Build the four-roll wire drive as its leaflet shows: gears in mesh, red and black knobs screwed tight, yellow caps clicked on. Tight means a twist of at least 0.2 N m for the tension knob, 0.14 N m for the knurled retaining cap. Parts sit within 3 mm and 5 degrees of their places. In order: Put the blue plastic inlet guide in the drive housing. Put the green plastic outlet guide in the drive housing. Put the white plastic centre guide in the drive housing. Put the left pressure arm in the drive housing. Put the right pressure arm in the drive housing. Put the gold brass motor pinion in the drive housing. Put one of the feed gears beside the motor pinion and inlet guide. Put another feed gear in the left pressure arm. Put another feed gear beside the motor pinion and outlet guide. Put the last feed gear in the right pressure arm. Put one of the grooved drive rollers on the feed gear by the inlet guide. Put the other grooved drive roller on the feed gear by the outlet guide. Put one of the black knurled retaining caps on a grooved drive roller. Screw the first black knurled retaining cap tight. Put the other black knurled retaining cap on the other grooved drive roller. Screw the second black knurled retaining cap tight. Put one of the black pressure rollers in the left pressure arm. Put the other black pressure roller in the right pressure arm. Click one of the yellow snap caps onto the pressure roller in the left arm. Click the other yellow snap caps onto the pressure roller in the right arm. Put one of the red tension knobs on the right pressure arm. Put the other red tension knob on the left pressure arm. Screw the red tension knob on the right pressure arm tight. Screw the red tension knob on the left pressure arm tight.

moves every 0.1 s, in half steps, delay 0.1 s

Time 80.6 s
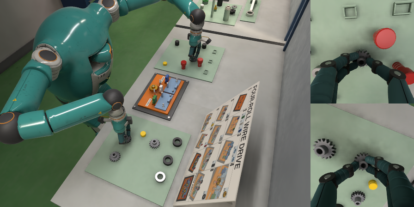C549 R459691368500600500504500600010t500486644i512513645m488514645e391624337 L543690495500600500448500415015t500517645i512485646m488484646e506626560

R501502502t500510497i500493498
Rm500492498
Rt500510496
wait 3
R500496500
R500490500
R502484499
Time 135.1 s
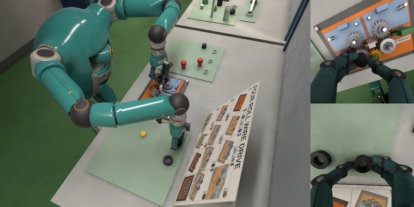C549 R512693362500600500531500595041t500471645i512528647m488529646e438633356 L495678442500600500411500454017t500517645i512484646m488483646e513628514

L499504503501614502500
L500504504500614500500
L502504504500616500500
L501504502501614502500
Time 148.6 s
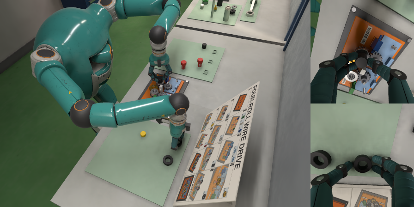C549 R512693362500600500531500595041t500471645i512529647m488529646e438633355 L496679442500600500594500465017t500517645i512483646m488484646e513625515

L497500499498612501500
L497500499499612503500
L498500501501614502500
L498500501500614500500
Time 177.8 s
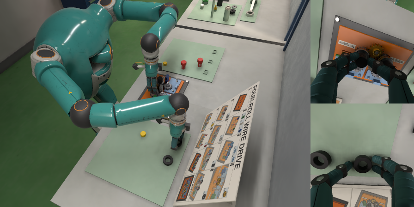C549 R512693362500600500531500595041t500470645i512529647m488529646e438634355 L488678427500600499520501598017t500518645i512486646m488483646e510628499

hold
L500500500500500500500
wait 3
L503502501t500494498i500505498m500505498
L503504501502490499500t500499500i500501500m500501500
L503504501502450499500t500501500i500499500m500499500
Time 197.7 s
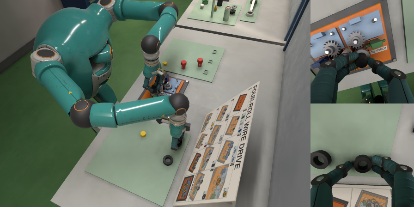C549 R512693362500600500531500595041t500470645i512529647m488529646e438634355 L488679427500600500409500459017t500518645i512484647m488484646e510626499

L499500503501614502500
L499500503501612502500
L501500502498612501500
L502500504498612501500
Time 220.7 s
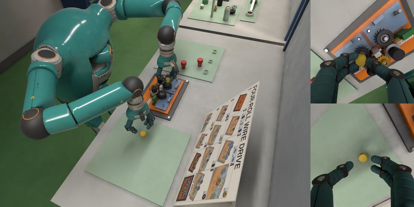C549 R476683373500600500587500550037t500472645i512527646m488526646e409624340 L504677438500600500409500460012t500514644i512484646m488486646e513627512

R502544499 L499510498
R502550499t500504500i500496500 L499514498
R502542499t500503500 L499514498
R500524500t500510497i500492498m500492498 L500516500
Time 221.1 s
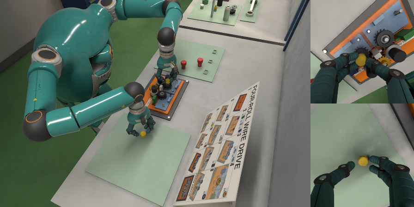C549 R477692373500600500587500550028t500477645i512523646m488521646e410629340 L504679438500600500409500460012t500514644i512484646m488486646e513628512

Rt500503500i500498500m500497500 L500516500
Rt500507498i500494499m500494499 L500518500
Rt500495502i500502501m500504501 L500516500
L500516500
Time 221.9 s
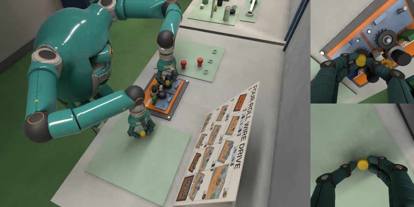C549 R476693373500600500587500550025t500479645i512521647m488521647e410629340 L504681438500600500409500460012t500514645i512485646m488486646e513629512

Li500522490m500519492
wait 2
R500500500t500504500i500495500m500495500 L499498498t500487495i500511496m500510497
R497498499t500505500 Lt500499500i500501500m500501500
Rt500505500i500495500m500495500 L500496500t500501500i500499500m500499500
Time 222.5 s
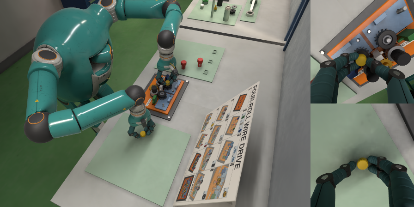C549 R476693373500600500587500550020t500481646i512518647m488518647e410629340 L504681438500600500409500460014t500516645i512484646m488485646e513629512

Rt500505500i500495500m500495500 L500494500t500502500i500498500m500498500
Rt500500499i500499500m500495500 L500482500t500502499i500497499m500498499
Rt500506497i500496498m500496498 L506466504500498500500
Rt500517493i500488495m500489495 L525454522500492500500t500502500i500499500m500498500
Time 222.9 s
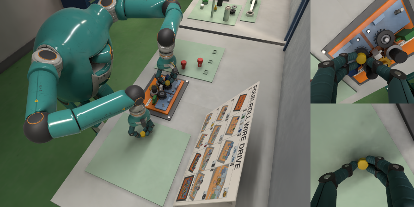C549 R476693373500600500587500550016t500482645i512516647m488515647e409629340 L504677438500600500409500459019t500518645i512481646m488483646e513627513

Rt500526488i500481492m500482492 L548452547500486500500
R501500502t500526486i500480491m500480491 L570466568500476500500t500502501m500498501
Rt500525487i500480491m500479491 L582486581501466502500
Ri500480491 L587498587501460502500
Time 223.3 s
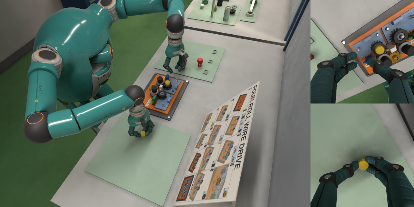C549 R476693373500600500587500550012t500485644i512514646m488515646e409629340 L518670451500600500417499444022t500520646i512481646m488481647e514624526

R500498500 L589500586502458499500t500501500i500499500m500499500
R500482500 L586502585502458499500
R500462500 L587502587500460500500
R502436504 L586504585499466498500e491494550
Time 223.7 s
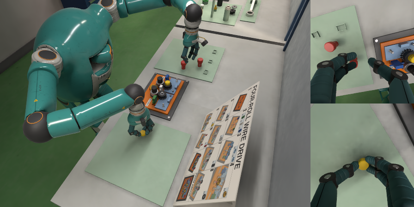C549 R476689373500600500587499550012t500485644i512514646m488515646e409627340 L538670470499600500439499421024t500521646i512480646m488480647e513624540

R505420513498496501500 L578512576502474499500e491496536
R521426543498490501500 L552524552502484499500
R535450578501486502500 L526534526
R545474601501480502500e586494540 L511526511499498498500
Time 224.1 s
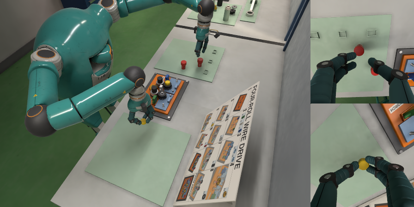C549 R481674383500600500583500555012t500485644i512514646m488515646e418623343 L550675482499600500450500414024t500521646i512480646m488480647e511624546

R547492606500478500500e590498549
R548500608500478500500e588504554
R548504608500478500500e587508561
R546502604500480500500e580504566
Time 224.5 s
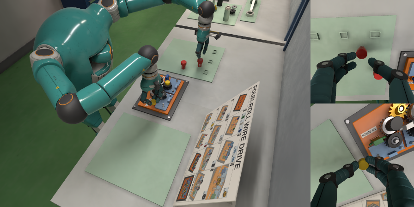C549 R491674406499600500573501568012t500485644i512514646m488515646e437623356 L550676482500600500450500413024t500521646i512480646m488480647e511625546

R541504598502484499500e569502566
R530516570502490499500
R518522538
R507518517
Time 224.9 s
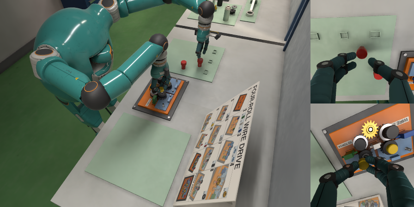C549 R498676422499600500567500574012t500485644i512514646m488515646e449625367 L550676482500600500450500413024t500521646i512480646m488480647e511625546

hold
hold
L500500500
L500504500t500504500i500496500m500496500
R499506498 L502518499t500506500i500494500m500493500
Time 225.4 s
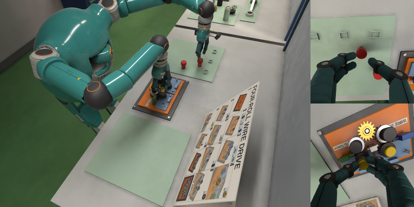C549 R498677423500600500567500574012t500485644i512514646m488515646e449625367 L550676482500600499450500413024t500521646i512480646m488480647e511625546

R499512498t500524488m500478490 L504536498m500494500
R500514500 L504544500t500503500
R500514500 L502542499
R498514501 L500524500
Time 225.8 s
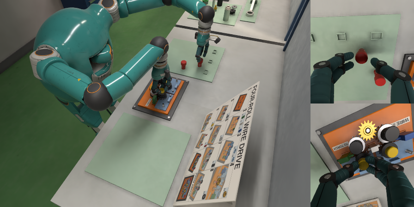C549 R498680422500600500567500574012t500485644i512514646m488515646e449627366 L551683482500600500450500413036t500527646i512474646m488474647e512629546

R498516501 L498508501
R500516500
R500516500
hold
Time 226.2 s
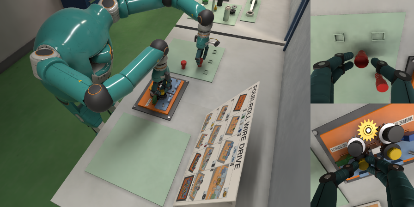C549 R498682422500600500567500574012t500485644i512514646m488515646e449628366 L550685482500600499450500413036t500527646i512474646m488474647e511629546

hold
R498504501
R498498501
R500496500
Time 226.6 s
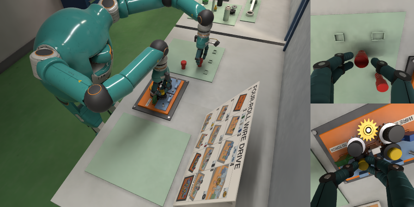C549 R498682422500600500567500574012t500485645i512514646m488515646e449628366 L550685482500600499450500413036t500527646i512474646m488474647e512629547

hold
hold
L500500500
Rt500519491i500486494m500484493 Lt500495500i500504500m500504500
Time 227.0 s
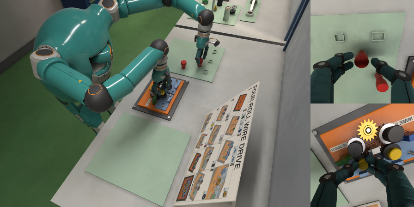C549 R498682422500600500567500574012t500485645i512514646m488515646e449628366 L550685482500600499450500413036t500527646i512474646m488474647e511629547

Rt500507497i500495498m500494498 L500502500t500494500m500505500
R500496500t500499500i500501500m500501500 L500504500t500494500i500504500m500505500
Rt500498500i500502500m500502500 L500502500503500501500t500494500i500504500m500505500
R500494500t500497500i500503500m500503500 Lt500494500i500504500m500505500
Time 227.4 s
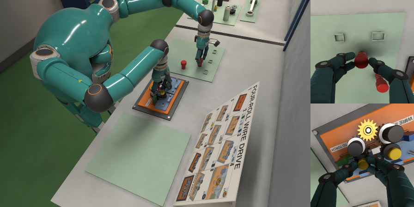C549 R498682422500600500567500574017t500482645i512516646m488517646e449628366 L550686482500600500450500413025t500521646i512478646m488479647e512629546

R498480501t500497500i500503500m500503500 Lt500500499i500504501m500501500
R498462496500496500500m500503500 Lt500497499i500501500m500503499
R494438481500478500500t500498500i500502500 Lt500492497i500504498m500506498
R488426462498456501500i500502500m500502500 Lt500488496i500506497m500508497
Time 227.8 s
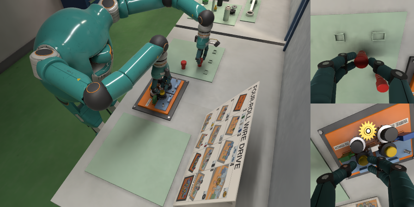C549 R498673421500600500562500578023t500479645i512519646m488520646e448624366 L551686482500600501450500413023t500519646i512480647m488480647e512629546

R481444439498428501500t500498500i500502500 Lt500488495i500507497m500509497
R476474423500406500500e452490453 L499498498t500489496i500508498
R475494420500398500500 L499482498
R476498423500394500500i500501500 L497458497
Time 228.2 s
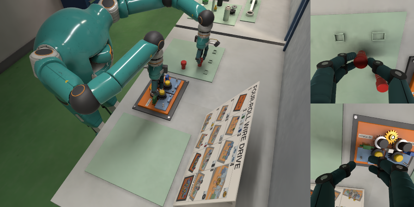C549 R493665406500600500503500600026t500478645i512521646m488521646e438621356 L550684482500600501450500413021t500518645i512480646m488480647e512628546

R477500430498394501500 L490434487500504500500
R479500431498394501500 L478420468500508500500
R479500431500394500500e452502468 L457440434500514500500
R478502427500396500500e451496471 L439472406500520500500
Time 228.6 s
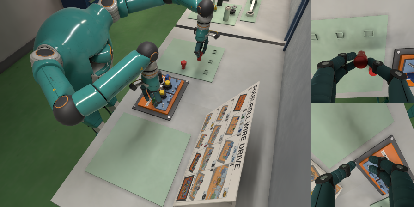C549 R488665390499600500431499572027t500477645i512521646m488521646e428623349 L545670474500600500445500416021t500518645i512480646m488480647e512623541

R475500421499394498500 L430492395500526500500
R474500418499398498500 L428498396500528500500
R470502404497414499500 L427500394500530500500
R470504398497436499500 L430500395498530501500
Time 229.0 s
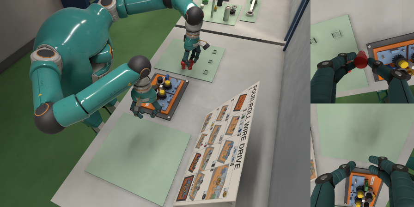C549 R482666372500600500400500508027t500477645i512521646m488521646e415623342 L529669452500600501429501430021t500518645i512480646m488480647e514623524

R475514420500464500500 L429500393499530503500
R484524452500486500500 L429500393500528500500
R495518478 L427500394500526500500
L428500396498524501500
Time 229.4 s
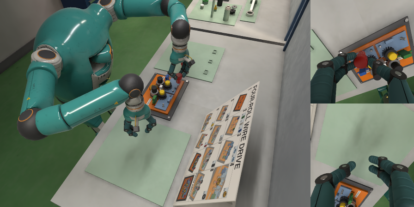C549 R478669359500600500400500491027t500477645i512521646m488521646e407624340 L513669428500600501416500446021t500518645i512480646m488480647e511623502

L430502397498518501500
L434506404500510500500
L451518431
L473528462497502499500
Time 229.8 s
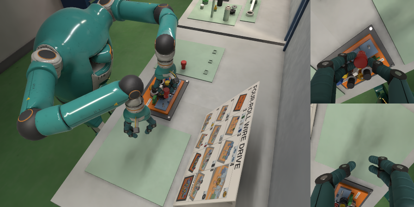C549 R478669359500600500400500491027t500477645i512521646m488521646e407624340 L500671409500600501411500454021t500518645i512480646m488480647e502623483

L492522486
hold
L500500500
hold
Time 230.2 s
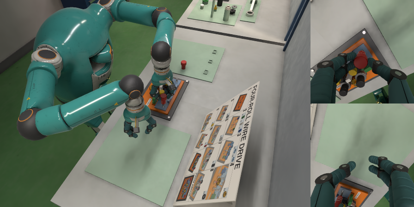C549 R478669359500600500400500491027t500477645i512521646m488521646e407624340 L498673407500600500411500455021t500518645i512480646m488480647e501624482

hold
L500500500
L500504500
L499510498
L497516499
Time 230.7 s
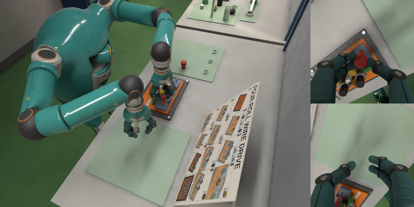C549 R478669359500600500400500491027t500477645i512521646m488521646e407624340 L498674407500600500411500455021t500518645i512480646m488480647e501625481

L498522501
L498526501
L500518500
hold
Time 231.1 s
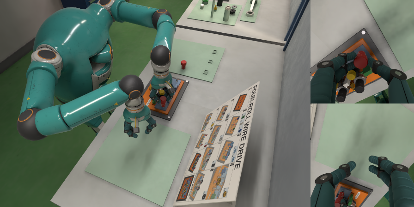C549 R478669359500600500400500491027t500477645i512521646m488521646e407624340 L498679407500600500411500455021t500518645i512480646m488480647e502627482

hold
Rt500496500i500504500m500504500 L499498498t500492498i500506498m500507498
R501498502 Lt500497499i500502499m500502499
R505488511 Lt500501500i500499500m500499500
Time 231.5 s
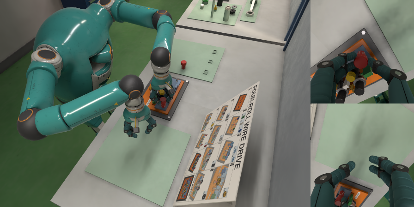C549 R478669359500600500400500491032t500475645i512524646m488524646e407624340 L498679407500600500411500455022t500519646i512480646m488480647e502627482

R511480526 L500494500t500502500i500498500m500498500
R523482553500502500500 L502482504500498500500t500503500i500497500m500497500
R536490580e560494523 L506468515500492500500t500504500i500496500m500496500
R543496597 L521468550500468500500t500506500i500495500m500496500
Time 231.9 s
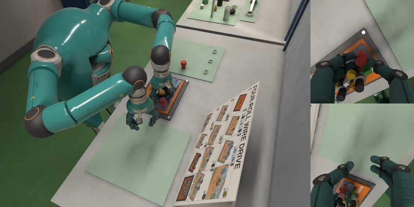C549 R483666370500600500400500492035t500474645i512525646m488525647e416623343 L498675408500600500412500452029t500522646i512476646m488476647e502625483

R545498602501502502500 L536476585500442500500t500505500i500497500
R545502602 L544490605503418501500
R545500602500502500500 L547496606502402499500
R542502599 L543500601502394499500
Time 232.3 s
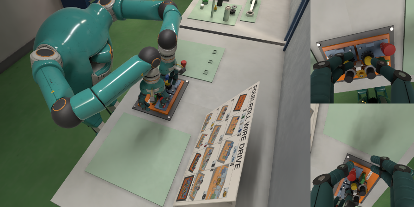C549 R493666393499600500400499493035t500474645i512525646m488525647e433625352 L507672429500600500452500412036t500527646i512473646m488474647e511624503

R538506590 L539500597500394500500
R526516563 L540500594500394500500e512490595
R517522534 L540500594502392499500
R507516512 L540500596503392501500
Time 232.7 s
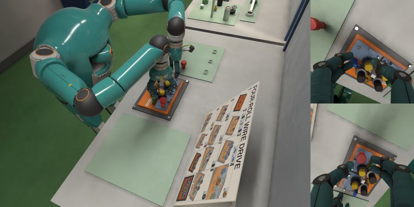C549 R500669407500600499400499493035t500473645i512525646m488525647e444626361 L517672452500600500540500408037t500527646i512473646m488474647e514622524

L542498599502394499500
L545500607502402499500
R498500501 L543504608500416500500
L532516580500446500500
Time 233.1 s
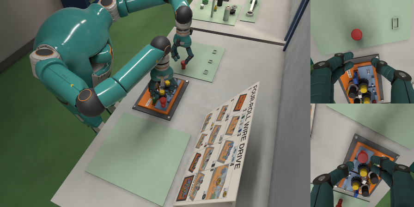C549 R500669408500600500400500493035t500473645i512525646m488525647e444627361 L526672472500600500586500449037t500527646i512473646m488474647e511621546

L520524548503474501500
L510518519
L504506505500498500500
hold
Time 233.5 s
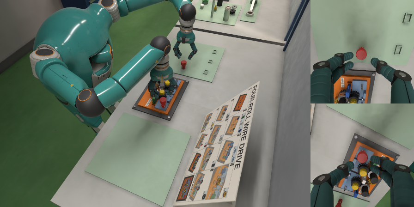C549 R500669407500600500400500493035t500473645i512525646m488525647e444627361 L529676479500600500591500460037t500527646i512473646m488474647e510622551

hold
R502520499e498502496 L498518501
R502538499 L496538500e501510502
R500546500 L498546501
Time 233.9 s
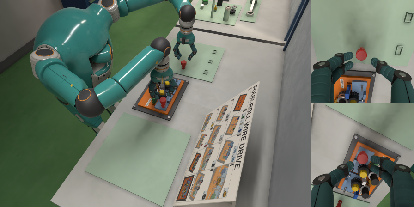C549 R500674407500600500400500493035t500473645i512525646m488525647e443628360 L528681479500600500591500460037t500527646i512473646m488474647e510624551

R500540500 L500538500
R498526501 L498528501
R500508500
hold
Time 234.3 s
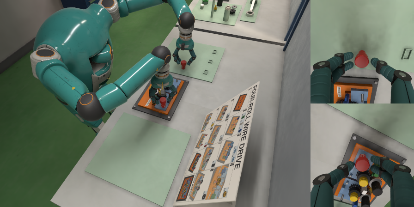C549 R500679407500600500400500493035t500473645i512525646m488525647e443631360 L528685479500600500591500459037t500527646i512473646m488474647e510626552

R500500500
Lt500495500i500504500m500504500
L500502500t500494500i500505500m500505500
L501504502t500494500m500505500
Lt500494500i500505500m500505500
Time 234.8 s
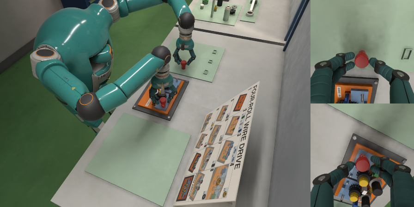C549 R500679407500600500400500493035t500473645i512525646m488525647e443631360 L528686479500600500591500459027t500522646i512478646m488478647e510626552

Lt500494500i500505500m500505500
Lt500499500i500505500m500501500
Lt500496498i500501499m500502499
Lt500492497i500504498m500506498
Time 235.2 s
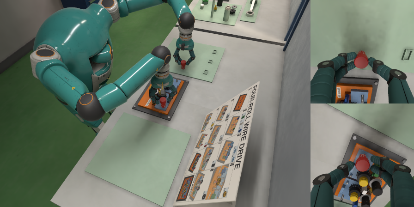C549 R500679407500600500400500493035t500473645i512525646m488525647e443631360 L528686479500600500591500459024t500520646i512480647m488479647e510626552

Lt500488495i500507497m500509497
Lt500488496i500508498
L499496498i500508498m500509497
L499480498
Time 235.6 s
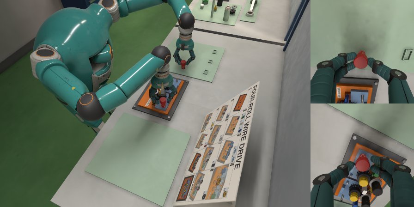C549 R500679407500600500400500493035t500473645i512525646m488525647e443631360 L528685479500600500591500459021t500518645i512480646m488480647e510626552

L499458498500496500500
L496436491500476500500
L491428480500450500500
L488444466502422499500
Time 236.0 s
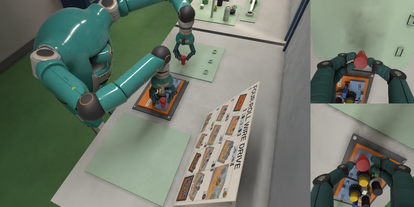C549 R500679407500600500400500493035t500473645i512525646m488525647e443631360 L527673477500600500597500478021t500518645i512480646m488480647e510621550

L486468456502402499500
L484486452500392500500e509484455
L484494452500390500500e507484456
L483496451500392500500
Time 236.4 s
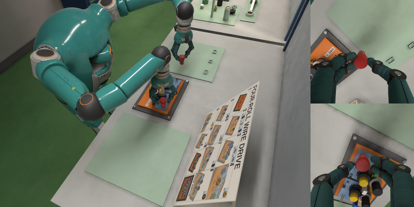C549 R500679407500600500400500493035t500473645i512525646m488525647e443631360 L523669465500600500580500560021t500518645i512480646m488480647e512617540

L480498448499394498500
L476502434502406499500
L474506422500426500500
L476518434499458498500
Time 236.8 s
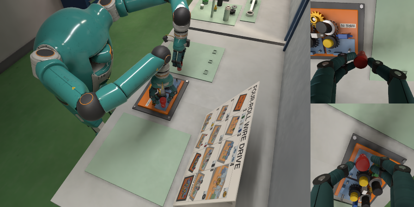C549 R500679407500600500400500493035t500473645i512525646m488525647e443631360 L519669453500600500533500594021t500518645i512480646m488480647e513617527

L485528459
L493522483
L498508496498500501500
hold
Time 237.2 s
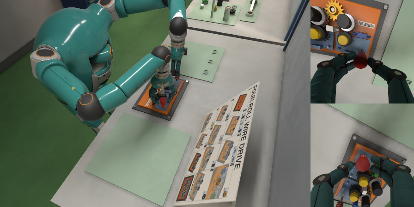C549 R500679407500600500400500493035t500473645i512525646m488525647e443631360 L516673447500600500527500596021t500518645i512480646m488480647e513619522

hold
L499504503
L499510503
L499514503
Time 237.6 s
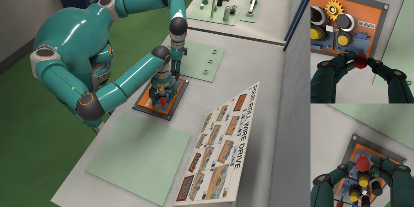C549 R500679407500600500400500493035t500473645i512525646m488525647e443631360 L516674448500600500527500596021t500518645i512480646m488480647e513619523

L499518503
L501524502
L501526502
L501516502
